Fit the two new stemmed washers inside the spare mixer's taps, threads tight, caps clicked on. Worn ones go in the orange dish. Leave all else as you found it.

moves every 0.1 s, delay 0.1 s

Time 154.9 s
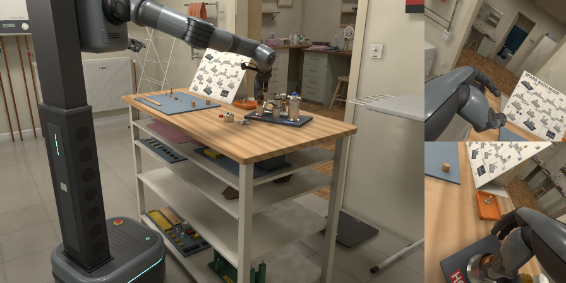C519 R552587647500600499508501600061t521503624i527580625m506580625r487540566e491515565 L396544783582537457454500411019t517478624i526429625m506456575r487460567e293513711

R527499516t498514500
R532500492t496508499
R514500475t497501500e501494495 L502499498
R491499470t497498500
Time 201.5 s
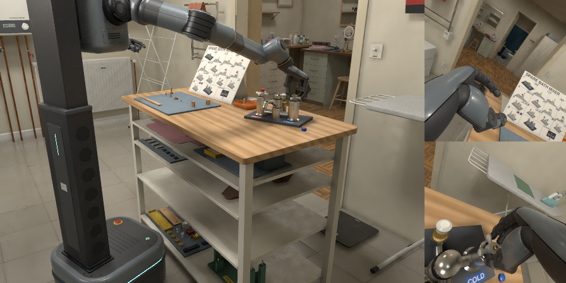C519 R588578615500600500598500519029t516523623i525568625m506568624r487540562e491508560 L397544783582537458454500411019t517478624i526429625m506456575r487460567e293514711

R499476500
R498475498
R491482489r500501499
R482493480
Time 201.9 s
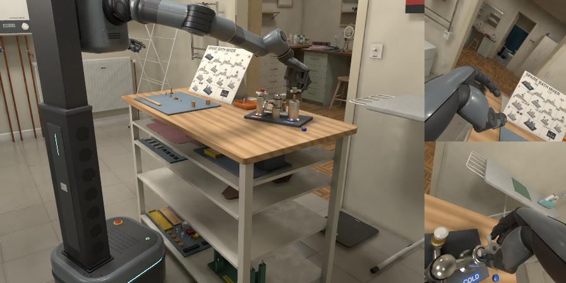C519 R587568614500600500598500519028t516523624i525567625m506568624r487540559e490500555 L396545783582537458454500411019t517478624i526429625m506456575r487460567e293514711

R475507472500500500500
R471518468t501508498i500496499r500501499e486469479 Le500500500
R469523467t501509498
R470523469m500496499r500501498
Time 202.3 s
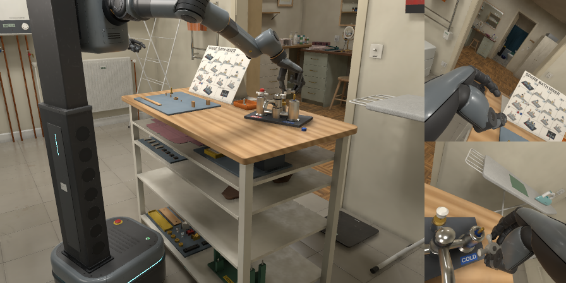C519 R577572603500600500598500519028t516523623i525567625m506568624r487541559e485490548 L396544783582537457454500411019t517478624i526429625m506456575r487460567e293514711

R470525469
R468526467
R468525466
R469525466
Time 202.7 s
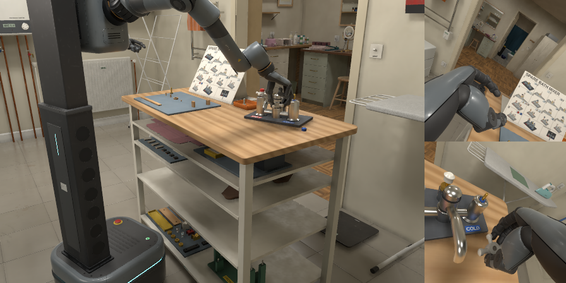C519 R564582590500600500598500519028t516523623i525567625m506568624r486542557e479484541 L397545783582537457454500411019t517478624i526429625m506456575r487460567e293514711

R472526469
R477528475t501507499m500497499
R486530485t501506499i500497499
R495529495r500500501
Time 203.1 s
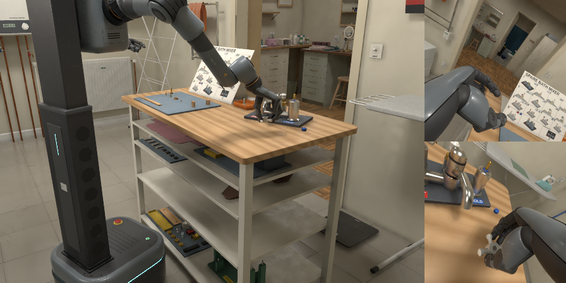C519 R552594577500600500598500518028t516523623i525567625m506568624r486542557e468493531 L396544783582537458454500411019t517478624i526429625m506456575r487460567e293514711

R500522500
R500514500
R499506500t500507499
hold
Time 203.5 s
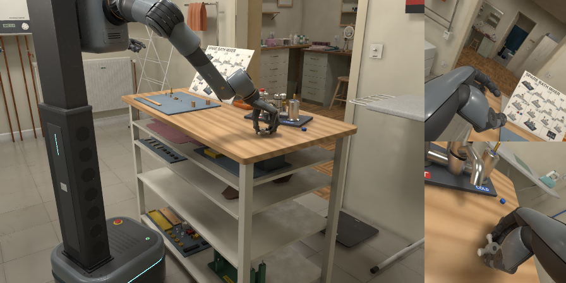C519 R551603576500600500598500519028t517523623i525567624m506568624r487542558e466502531 L397545783582537458454500411019t517478624i526429625m506456575r487460567e293514711

hold
Ri500497500
hold
Re494509498
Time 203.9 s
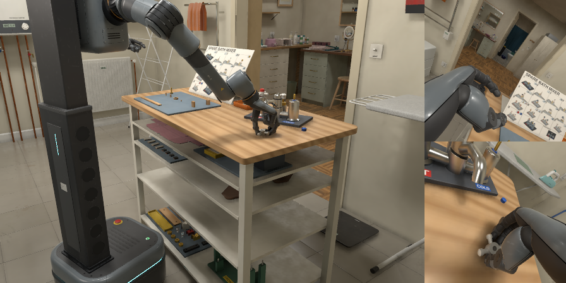C519 R550604576500600500598500518028t516523623i525567624m506568624r487542558e466503531 L396544783582537458454500411019t517478624i526429625m506456575r487460567e293514711

R500500500e486520496
Re481527496
Re479530498
Re478532501
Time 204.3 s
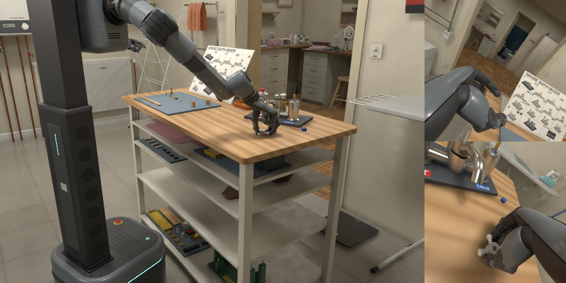C519 R551604576500600500598500518028t516523623i525567625m506568624r487542558e461510529 L396545783582537458454500411019t517478624i526429625m506456575r487460567e293514711

R499501501e478534505
Re479536509
Re479536513
Re480538518
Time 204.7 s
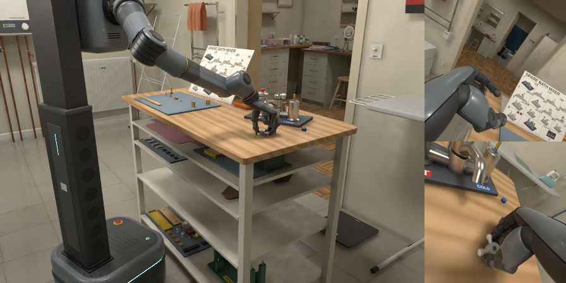C519 R551604576500600500598500518028t516523623i525567625m506568624r487542558e451524531 L396544783582537458454500411019t517478624i526429625m506456575r487460567e293514711

Rt501508499i500496499r500500499e482537522
R500501501t501509499m500496499e485533523
R500501501500500501500e492519516
Rt501509498
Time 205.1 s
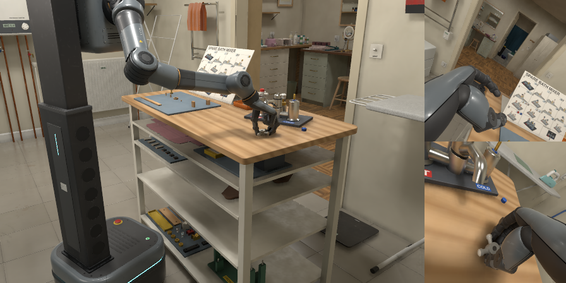C519 R551604576501600500598499518028t516523624i525567625m506568624r486542557e443540540 L396544783582537458454500411019t517478624i526429625m506456575r487460567e293514711

Rt501508498m500497499
Rt501506498i500497499
Rt501507499
Rt500504500i500498500m500498500
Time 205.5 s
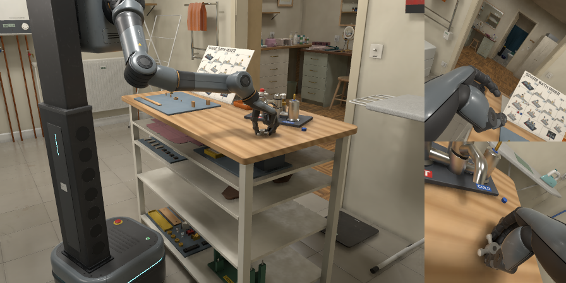C519 R551604576500600500598500518028t516523623i525567625m506568624r486542557e443541541 L396545783582537458454500411019t517478624i526429625m506456575r487460567e293514711

R500502500t500501500i500499500m500499500
R500503500t500499500i500501500m500501500
Rt500499500i500502500m500502500
Rt500499500i500503500m500503500
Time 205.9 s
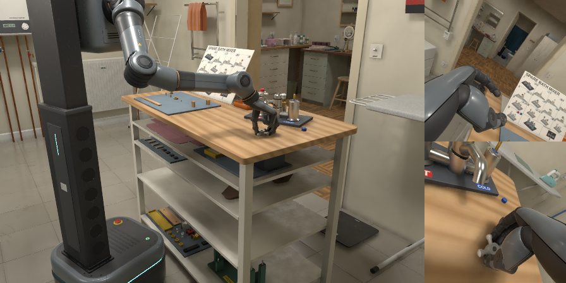C519 R551604576500600500598500518029t516521624i525567624m506568625r486542557e443542541 L396544783582537458454500411019t517478624i526429625m506456575r487460567e293514711

Rt500497500i500504501m500503500
R500498500t500491500i501512501m500510500r500499503
R500489499t501484500i502520500m500517500r500498506
R501478500t501485500i502522499m500517500r500498507
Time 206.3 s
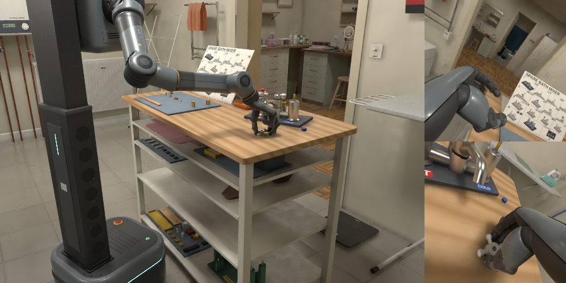C519 R550603576500600500598500518037t516518624i526571625m506573625r487542557e443541541 L396545783582537458454500411019t517478624i526429625m506456575r487460567e293514711

R500468500t500492500i501511500m500510500r500499506
R502463502i500502500m500503500r500500504
R506462507500499500500
R514466514500496500500
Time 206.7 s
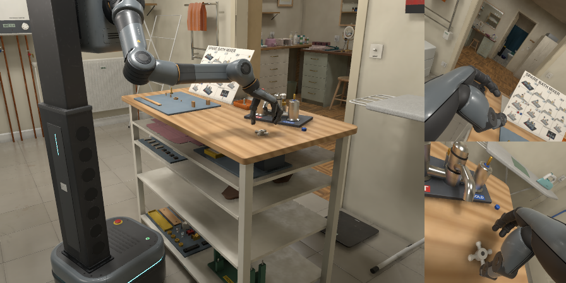C519 R551589576500600500598500519067t517505624i527589625m506588625r487540566e444537537 L396544783582537458454500411019t517478624i526429625m506456575r487460567e293514711

R524473525500492500500r500500501
R531480532500490500500
R534481535500490500500
R534481536500490500500
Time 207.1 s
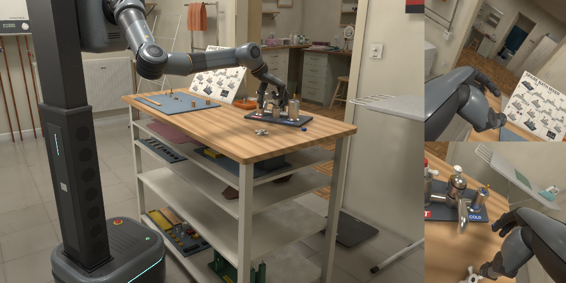C519 R560579586500600500596500529067t516505624i527588625m506588625r487540567e455534540 L396544783582537458454500411019t517478624i526429625m506456575r487460567e293514711

R533480536500490500500
R532480535500490500500
R533481536501490500500
R531486533501491500500
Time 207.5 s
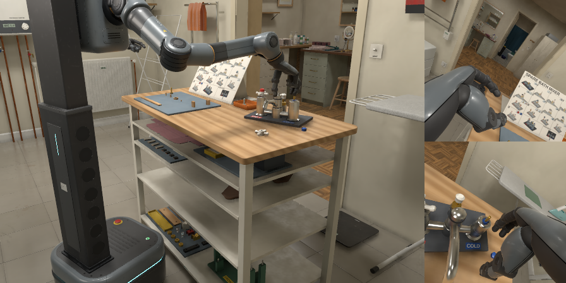C519 R574570602500600499590501543067t516505624i527588625m506588625r487540567e473529550 L396544783582537458454500411019t517478624i526429625m506456575r487460567e293514711

R527494530500491499500
R520503522500493499500
R509513511
R501515503
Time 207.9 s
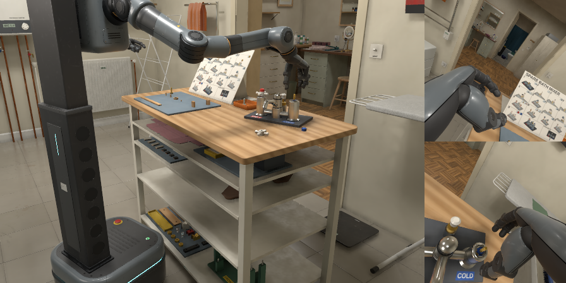C519 R586567614499600500584501554067t516505624i527588625m506588625r487540567e485525563 L397545783582537458454500411019t517478624i526429625m506456575r487460567e293514711

R499509499
hold
hold
hold
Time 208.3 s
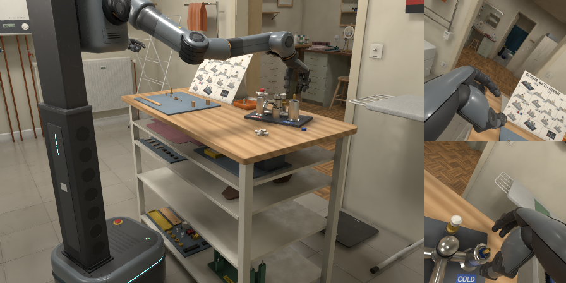C519 R587571615500600500584500555067t516505624i527588625m506588625r487540567e485526565 L396544783582537458454500411019t517478624i526429625m506456575r487460567e293514711

R501509501t500504500i499494500m500495500
R501518500
R501525500t500504500i499495500m500495500
R501527500t500504500i500495500m500495500
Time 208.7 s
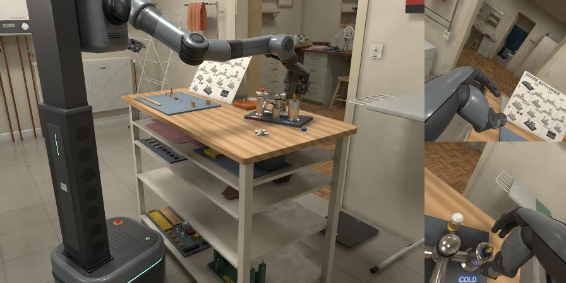C519 R587575615500600500584500555060t516508624i527584625m506585625r487540567e485527566 L396544783582537458454500411019t517478624i526429625m506456575r487460567e293514711

R501525501t500504500i500495500m500495500
R501519501t500504500i500495500m500495500
R500510500t500504500i500495500m500495500
Rt500499500i500495500m500495500
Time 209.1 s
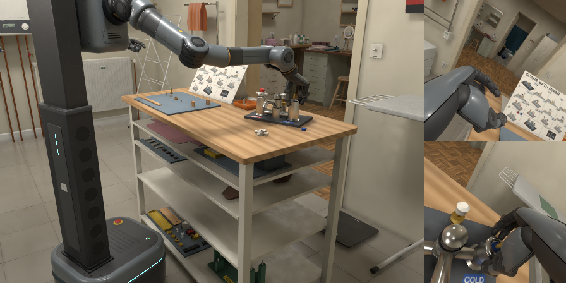C519 R588585615500600500584500554050t517512624i526578625m506579625r487540567e485530569 L397544783582537458454500411019t517478624i526429625m506456575r487460567e293514711

Ri500495500m500495500
R500500500i500495500m500495500
Ri500495500m500495500
Ri500495500m500495500
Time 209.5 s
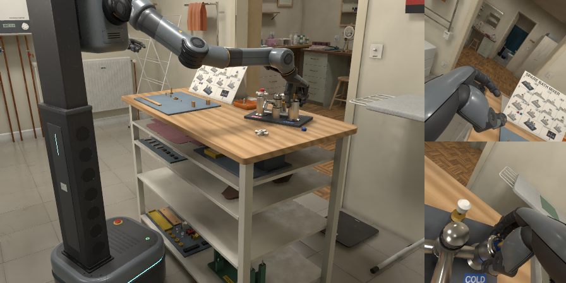C519 R588586615500600500584500554044t516511624i526572625m506572625r487540567e485530570 L396544783582537458454500411019t517478624i526429625m506456575r487460567e293514711

Ri500495500m500495500
Ri500495500m500495500
Ri500501500m500495500
Rt501505499i500498499m500499499
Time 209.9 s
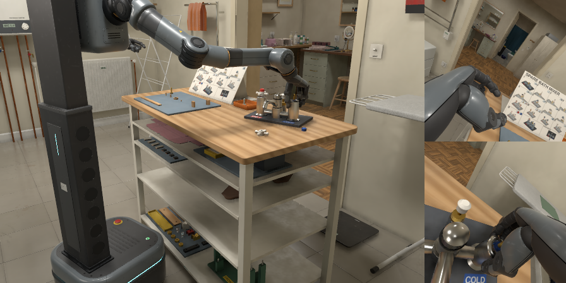C519 R588586615500600500584500554040t516511624i525567625m506567625r487540567e485530570 L396544783582537458454500411019t517478624i526429625m506456575r487460567e293514711

R499498500t501510499i500496499m500497498r500500498
R499490500t501511499r500500497
R500480500i500495499m500496498
R500471499t500509500r500500497
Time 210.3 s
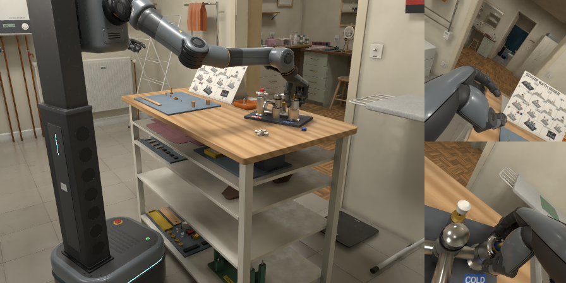C519 R588585615500600500584500554038t517513623i525567625m506567624r487540565e485530569 L397544783582537458454500411019t517478624i526429625m506456575r487460567e293514711

R500465500m500496499r500500497
R500462499r500500497
R500465496
R495483483r500500497
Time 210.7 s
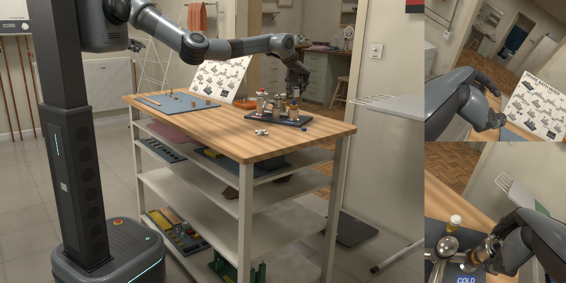C519 R587570615500600500584500554036t516513624i525568625m506565624r487540561e486526565 L396544783582537458454500411019t517478624i526429625m506456575r487460567e293514711

R489504468
R487519459i499493498r500501497e482502472
R486525457e481504475
R486528458t502509499
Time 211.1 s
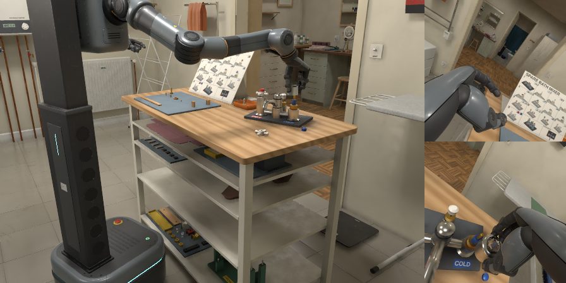C519 R583571601500600500584500555035t516514624i525568625m506563624r487541558e479526553 L396545783582537457454500411019t517478624i526429625m506456575r487460567e293514711

R486529459r500501499
R486528460
R486527459r500501499
R486529458m500499499
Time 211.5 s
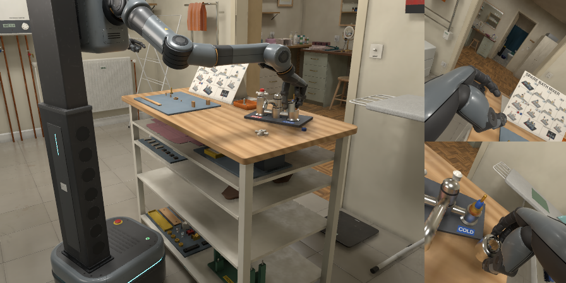C519 R578582585500600500584500555035t516514624i525568625m506563624r487542557e472528548 L397544783582537457454500411019t517478624i526429625m506456575r487460567e293514711

R487528460500500501500t501509499i499492498
R491528473t501510499
R495528487
R498522497t502511499m500498500
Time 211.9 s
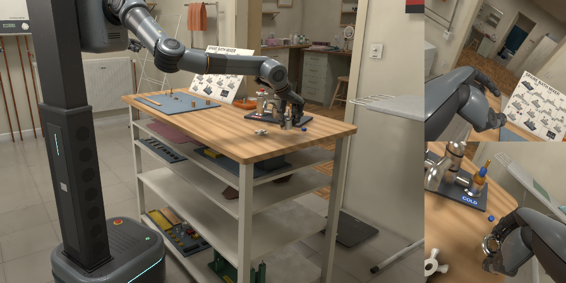C519 R572596569500600500584500555035t516514624i525568625m506563623r486543556e467531545 L396544783582537458454500411019t517478624i526429625m506456575r487460567e293514711

R499514500
R500506501
hold
hold
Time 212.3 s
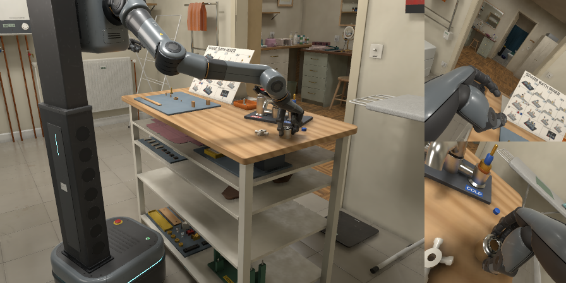C519 R572601568500600500584500555034t516514624i525568624m506562623r486543556e467532547 L396545783582537458454500411019t517478624i526429625m506456575r487460567e293514711

hold
R500502500t501508499i499494499m500499500
R500503499t500503500i500498500
Rt500499500i500501500m500501500
Rt500499500i500501500m500502500
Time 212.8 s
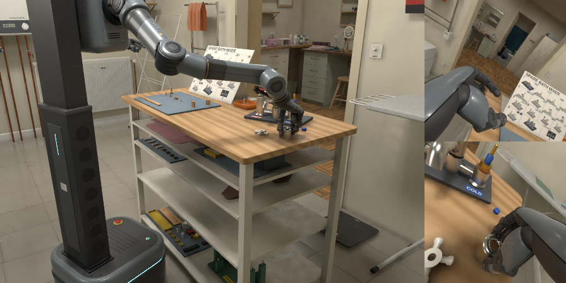C519 R572601568500600500584500554035t516514624i525568625m506562624r486543556e467532547 L396545783582537458454500411019t517478624i526429625m506456575r487460567e293514711

Rt500498500i500502500m500503500
R500498500t500498500i500502500m500503500
R500489501t500495500i501507500m500507500r500499502
R500479501t501493500i501512500m500517501r500499505
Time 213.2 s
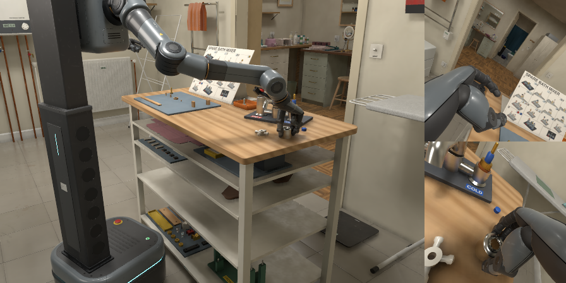C519 R572602568499600500584500554040t516512624i526571625m506565624r486543556e467532547 L397544783582537458454500411019t517478624i526429625m506456575r487460567e293514711

R501471502t501496500r500498506
R502465507t501500500r500498506
R507466520t500504500m500504500r500499505
R511470533r500500504
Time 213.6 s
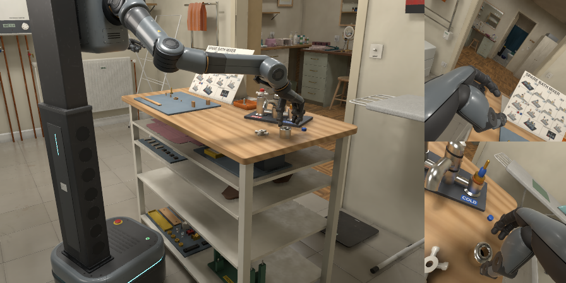C519 R573590570500600500584500554058t517507624i527582625m506581625r487540562e466529543 L396544783582537458454500411019t517478624i526429625m506456575r487460567e293514711

R514474542
R515476545
R514477545
R514477544
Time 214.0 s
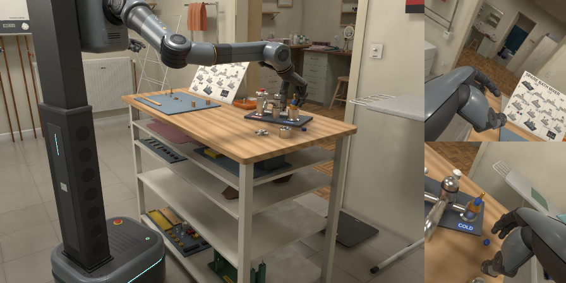C519 R579577589499600500584501555056t517510624i527583625m506583624r487540566e475526550 L397545783582537458454500411019t517478624i526429625m506456575r487460567e293514711

R514477544
R514478544500500499500
R513488540
R511500534
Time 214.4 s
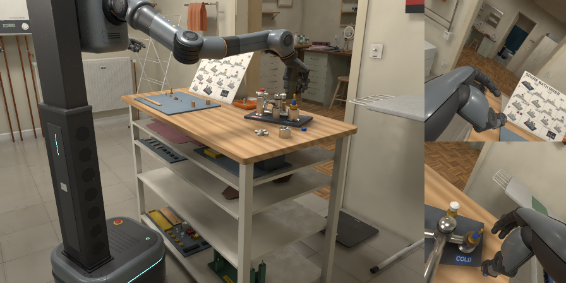C519 R584568606500600500584500555056t517511624i527583625m506583624r487540566e482524557 L396544783582537458454500411019t517478624i526429625m506456575r487460567e293514711

R506511520
R502516506
R499512499
R499504499
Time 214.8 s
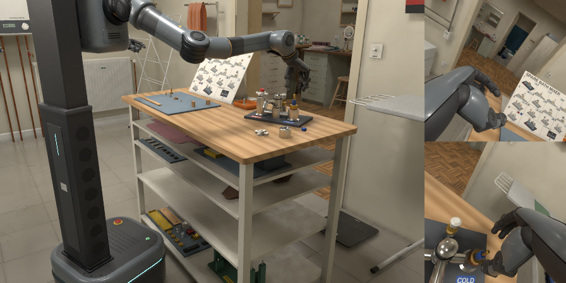C519 R587571616500600499584501555056t517511624i527583625m506583624r487540566e486526565 L396545783582537458454500411019t517478624i526429625m506456575r487460567e293514711

hold
hold
R499506502t500502500i500497500m500497500
R498514505t500504500i500498500m500498500
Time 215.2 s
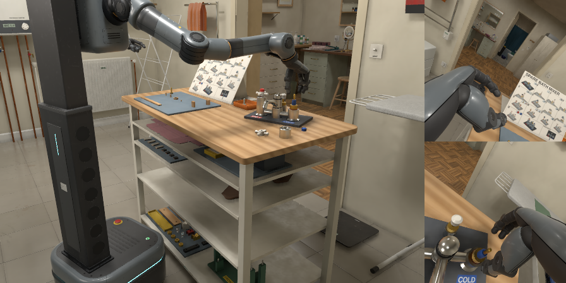C519 R587572615500600500584500555056t517511624i527583625m506583624r487540566e485526565 L396544783582537458454500411019t517478624i526429625m506456575r487460567e293514711

R498525512t501516499i499493500m500493499r500500498
R500532519500499500500t500503500i500498500m500498500r500500501
R507529521t500497500i500501500m500500501r500500501
R513520518m500502501
